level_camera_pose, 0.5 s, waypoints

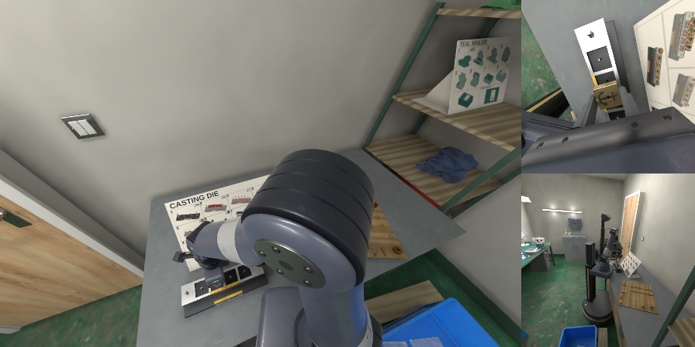R -141 631 166, -4 100 -8, -34 6 94, 42. Base. Head 9 45. Camera 765, 0 71 71, 100 0 0
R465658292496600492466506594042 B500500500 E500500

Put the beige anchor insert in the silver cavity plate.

R462664290496600491466507594032
